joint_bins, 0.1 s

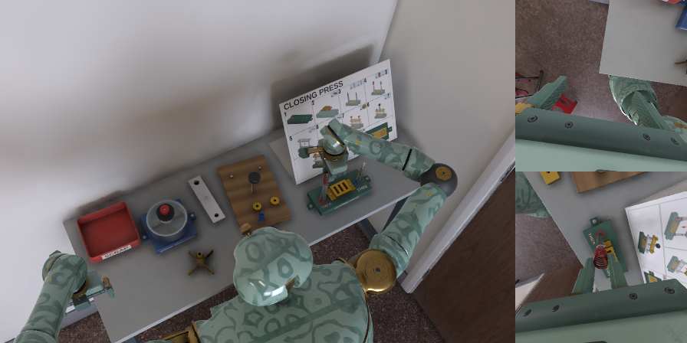R joints 115 69 -102 112 -123 112 101, 453 -361 177, 0 -5 -100, 100 -10 1, 23. L joints 19 131 -14 130 142 -74 45, 335 399 231, 0 0 -100, 0 -100 0, 110. Torso joints 276. Base. Camera -220 235 1559, 47 -25 -85, -42 -91 3

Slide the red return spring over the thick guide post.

125 128 128 128 128 125 129 47 128 128 128 128 128 128 128 255 128 128 128 128
